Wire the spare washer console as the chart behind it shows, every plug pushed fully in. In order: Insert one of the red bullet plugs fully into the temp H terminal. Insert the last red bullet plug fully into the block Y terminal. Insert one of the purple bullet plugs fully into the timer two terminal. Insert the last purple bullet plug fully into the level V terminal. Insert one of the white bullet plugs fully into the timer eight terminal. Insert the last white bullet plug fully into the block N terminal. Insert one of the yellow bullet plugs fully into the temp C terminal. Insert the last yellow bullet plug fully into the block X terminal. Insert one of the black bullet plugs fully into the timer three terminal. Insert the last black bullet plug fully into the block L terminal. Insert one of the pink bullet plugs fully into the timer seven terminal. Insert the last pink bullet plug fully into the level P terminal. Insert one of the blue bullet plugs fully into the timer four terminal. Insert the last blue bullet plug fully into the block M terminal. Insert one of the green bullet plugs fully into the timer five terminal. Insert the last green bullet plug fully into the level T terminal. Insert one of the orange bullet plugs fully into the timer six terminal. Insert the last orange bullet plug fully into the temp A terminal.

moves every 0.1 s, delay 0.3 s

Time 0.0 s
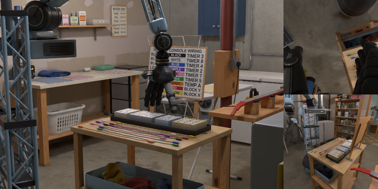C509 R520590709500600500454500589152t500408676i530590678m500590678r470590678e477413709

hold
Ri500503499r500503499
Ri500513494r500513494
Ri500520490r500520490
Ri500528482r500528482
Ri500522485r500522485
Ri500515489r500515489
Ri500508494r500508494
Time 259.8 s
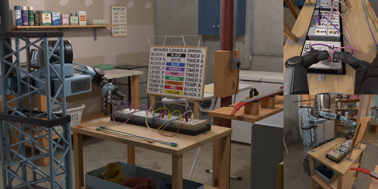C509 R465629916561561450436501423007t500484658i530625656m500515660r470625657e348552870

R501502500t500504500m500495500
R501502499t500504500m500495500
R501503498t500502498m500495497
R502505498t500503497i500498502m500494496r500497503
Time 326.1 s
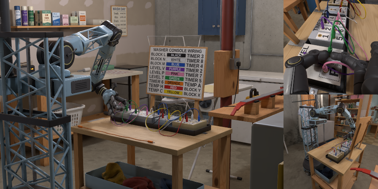C509 R471634911576552460450506414002t500483658i530612667m500509657r470614665e452515865

Rt500497499r500504497
hold
R501499500501500501500r500503497
R501497500502500503500t500499501r500501499
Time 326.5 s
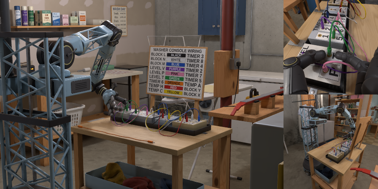C509 R471634910576552460450506413022t500475657i530624658m500521660r470622660e452515865

R501494500503500505500t500500501
R501491500504500507500
R501491500503500506500t500501501
R501493499
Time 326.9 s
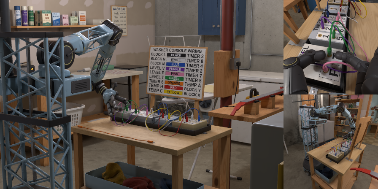C509 R471634910575554461450506413023t500475657i530624658m500521660r470625656e453514864

R500496500t500501501
hold
Rt500501501
hold
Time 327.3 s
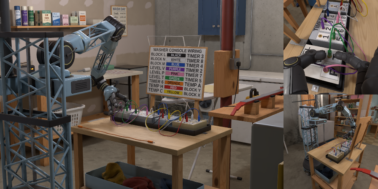C509 R471631910571560463450506413021t500476657i530624658m500521660r470625656e456508861

hold
R502499499t500501500m500498500
R505497498m500499500
R507496497t500506497i500499501m500491496r500496503
R507496497t500501500i500501499m500499500r500499500e507497495
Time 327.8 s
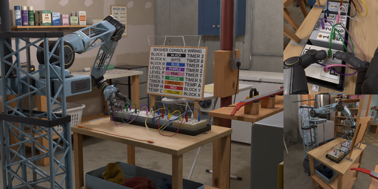C509 R471630911571560463450506414020t500478658i530624658m500521660r470625657e456508861

R505497497t500503498m500495498r500500501
R504497498t500508496i500497502m500487494r500496503
R502499499t500501500i500501499m500499501r500502499
Rt500502502m500498503
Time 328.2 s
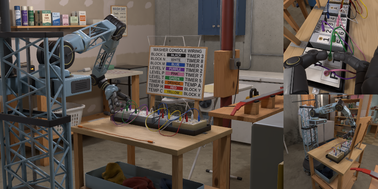C509 R474629910571560463450506413012t500481657i530623658m500516659r470623658e458507860

R500502500t500502502m500505504
Ri500504496
R500501500t500504500
Rt500505500
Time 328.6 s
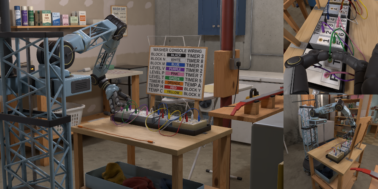C509 R475629909571560463450506414005t500483657i530621660m500512659r470625657e459506859

R500501499
R500502499t500499500m500499500
R500504500t500507496i500502498m500486493r500497502
R500505500t500514490i500499501m500475484r500494505
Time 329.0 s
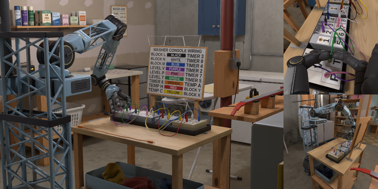C509 R475629909571560463450506414003t500488658i530620661m500514660r470625657e458507859

R500506500t500520486i500495504m500469477r500492506
R500507499t500520486i500493505m500469476r500492506
R500508499i500493505m500469477r500492506
R500509499i500493505r500492505
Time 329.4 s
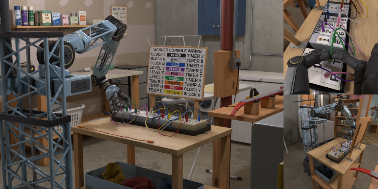C509 R475630909571560463450506414000t500489657i530618663m500511659r470621660e458507859

R499510500i500492505r500492505
R499511500m500470479r500492505
Rr500492505
Ri500495503r500492505
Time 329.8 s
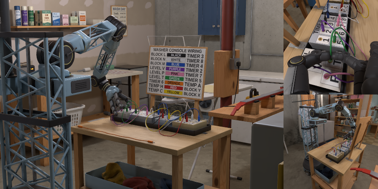C509 R475631909571560463450506414000t500490655i530610669m500511657r470611667e458508860

R498508498i500495503r500492504
Rr500491504
hold
R498507499
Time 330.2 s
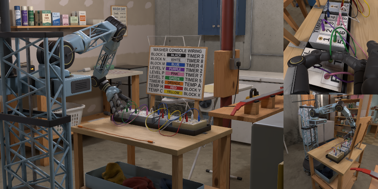C509 R475632909571560463450506414000t500489655i530603673m500511657r470602673e458509860

R498505499
R498503498t500517490i500502498m500472482r500502499
R498501498t500507496i500511493m500485492r500514493
R498499499t500496501i500519487m500500501r500519490
R498497499500500500500t500492502i500521485m500506502r500523486e502500499
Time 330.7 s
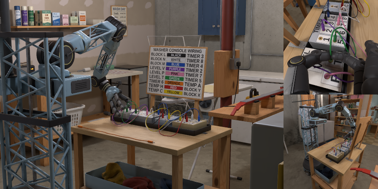C509 R475632909571560463450506414000t500489655i530600675m500511657r470595676e458509860

R498495500t500492502i500515488m500508502r500518487
R498493500t500493501i500509493m500508502r500512490
R499494500t500500501m500497501
Rt500502500m500495500
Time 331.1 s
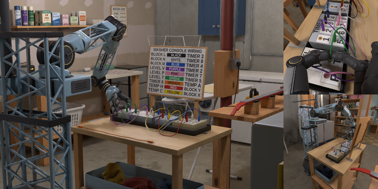C509 R475631909571560463450506414003t500485657i530616664m500512659r470613666e458508860

R502500499t500502500
R502501499m500494500
R501502500m500495500
Rm500495500
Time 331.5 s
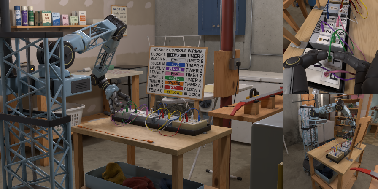C509 R474629909571560463450506414010t500481658i530625656m500514660r470624657e458507859

Rt500503499i500499501m500496498r500499501
R500501500t500511495i500496503m500486491r500496504
R500502500t500503500i500499500m500497500r500501500
R499504500t500500501i500501499m500499500r500501499
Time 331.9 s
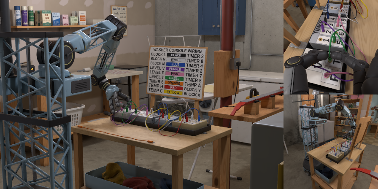C509 R475630909571560463450506414003t500482658i530625657m500509660r470625657e459507859

R499505500t500507496i500499501m500487493r500497502
R500507499t500516490i500494505m500476482r500493506
R501508499t500522485m500468473r500492506
R501509499t500520487i500492506m500470475r500492506
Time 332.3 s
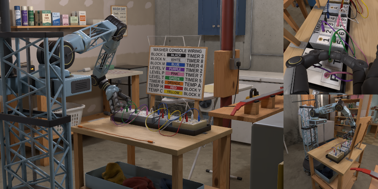C509 R475630909571560463450506414000t500485658i530623658m500507660r470624657e458507859

R500510500i500492506m500471477r500492506
R499512500t500518490i500492505m500472479r500492505
R499512500i500492505r500492505
Ri500492505r500492505
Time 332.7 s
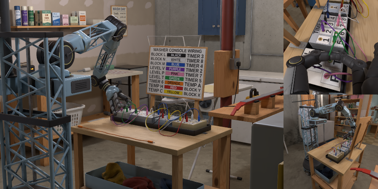C509 R475631909571560463450507414000t500488654i530617663m500504656r470616664e459508859

Ri500492505r500492505
Ri500492505r500492505
Ri500491504r500491504
hold
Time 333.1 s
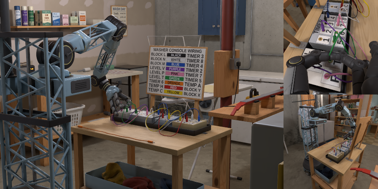C509 R475631909571561464450507414000t500488654i530607669m500504656r470607670e459508859

Ri500494503r500495502
hold
R498509500
R498506500t500517490i500499500
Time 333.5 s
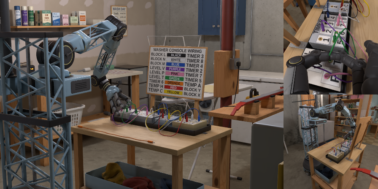C509 R475631909571561464450507414000t500488654i530597675m500504656r470596675e459508859

R499503500t500511494i500508496m500481487r500508496
R499501500t500499500i500519490m500500498r500517491
R499500500t500490503i500521488m500515503r500525485e501504501
R498498501t500488504i500516489m500518504r500517489
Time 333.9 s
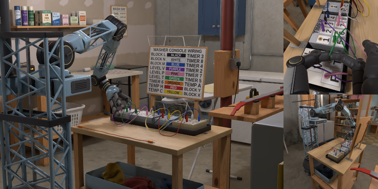C509 R475631909571561464450507414000t500488654i530594677m500504656r470595676e459507859

R495495502t500489503i500512491m500518503r500515489
R490490505t500494502i500511491m500508502
R482484506t500498500m500502500
R476479505t500501500i500503497m500498500
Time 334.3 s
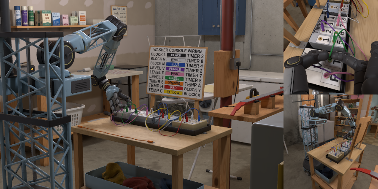C509 R475630909571560463450506414009t500482657i530614666m500514659r470617664e459508859

R471473499
R468471492500500501500i500502498e492478497
R468472485502501504500e501472489
R468477479503501508500i500504496e509471483
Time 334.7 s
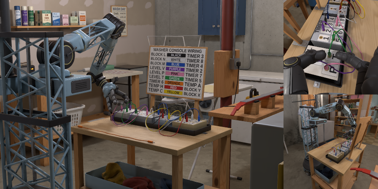C509 R469625911571560463450506414022t500476658i530623658m500522660r470624657e455504860

R467483475505501513500e516469477
R465489473506501517500e522472473
R464496473507502518500e525476472
R464501472508502519500i500503497e526482472
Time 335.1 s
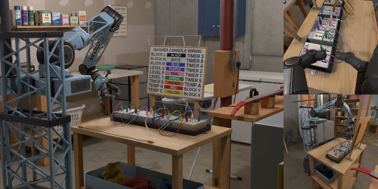C509 R456614906568565465450506414020t500477658i530622659m500521660r470624657e455493857

R463504473508502519500e527486472
R464504473507501519500i500503497e528490471
R464505473507501519500e529493471
R464508472507501520500
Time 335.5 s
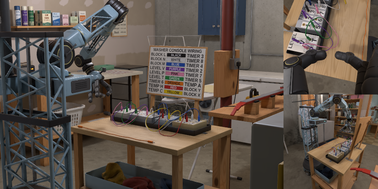C509 R441612896551581472448503415020t500477658i530622660m500521660r470624657e463483846

R465511473508502520500
R466516474508502520500i500503497e531509474
R469522476508501520500e532518477
R471528478508501520500e534526479
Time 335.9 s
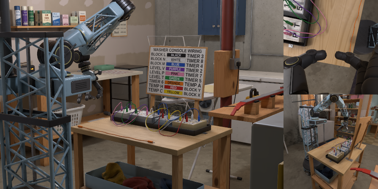C509 R426614886530594481447499415020t500477658i530621660m500521660r470624657e473480836

R476533481508501519500i500503497e536533480
R479537483508501519500e536540480
R484535486507501517500i500503497e532540481
R488530489505500514500i500503497e526535484
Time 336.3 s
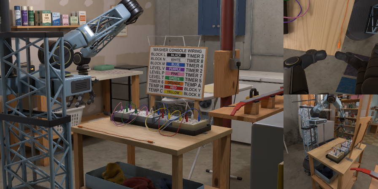C509 R412622876505599491446496416020t500477658i530620661m500521660r470624657e484484827

R491521493503500508500i500503497e516525492
R494513496i500507494
R497506498501500501500
Ri500507494
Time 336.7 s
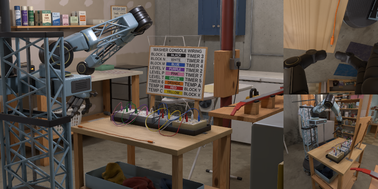C509 R405635871484599500447492416020t500477658i530618663m500521660r470624657e495499821

hold
hold
hold
R501504499502501504500
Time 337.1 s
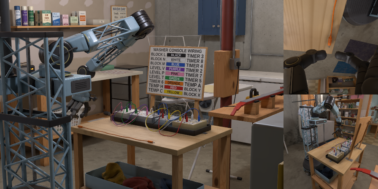C509 R403639870481598502447491416020t500477658i530624658m500521660r470624657e497502821

R503508498504502508500
R505512497506504512500
R505511497508504514500
R504512496508504516500e531537453
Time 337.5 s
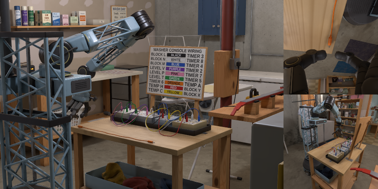C509 R403639870479598503447491416020t500477658i530625657m500521660r470624657e498503819

R504511496509504517500e529539450
R504512497509504517500e526541450
R503512498509504516500e521540453
R502512498507504513500e516540459
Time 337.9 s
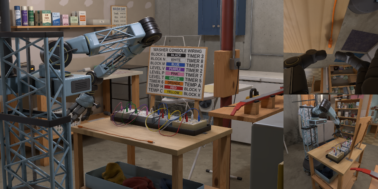C509 R404643869463592513445489417020t500477658i530625657m500521660r470624657e508514805

R502512499506504511500e510531470
R501511499e506521482
R500511499t500502500m500498500
R499508500t500505500m500495500
